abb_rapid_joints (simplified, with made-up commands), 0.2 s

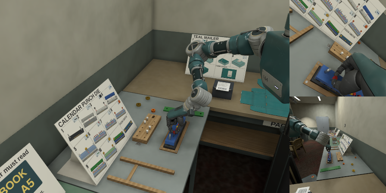R joints 57 51 -98 125 17 -89 113, 420 -154 880, 0 1 -100, 88 -47 0, 1, tips 15 35 124, 16 56 125, 7 45 63, -10 43 56, -22 42 51. Torso joints 792. Base. Camera 676 831 1632, -10 -87 -49, -99 12 0
MoveAbsJ [56.8,51.3,-97.9,125.1,17.4,-88.8,113.1], v10, fine, tool0;
g_MoveTo 1.0;
Set_thumb [15.1,34.7,123.9];
Set_index [16.1,55.9,125.4];
Set_middle [6.7,45.5,62.9];
Set_ring [-10.1,43.4,55.8];
Set_little [-22.0,42.0,51.1];
Set_torso [792.3];
Set_base [0.0,0.0,0.0];

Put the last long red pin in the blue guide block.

MoveAbsJ [56.3,50.9,-98.1,124.3,16.8,-88.3,113.3], v30, fine, tool0;
g_MoveTo 0.1;
Set_thumb [16.0,45.7,120.3];
Set_index [18.0,44.3,121.3];
Set_middle [6.7,45.4,62.7];
Set_ring [-10.4,42.8,56.0];
Set_little [-21.6,42.0,51.2];
